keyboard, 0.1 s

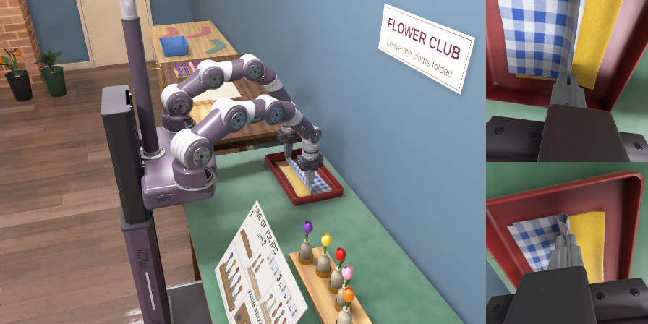R 244 1010 1446, 3 100 3, -96 4 -28, 2. L 175 1011 1661, 0 100 0, -96 1 -28, 3. Base. Camera 1074, -2 53 85, 100 3 0

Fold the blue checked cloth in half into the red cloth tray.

R> a6 f8 s2 x2 L> a7 f8 s2 z3
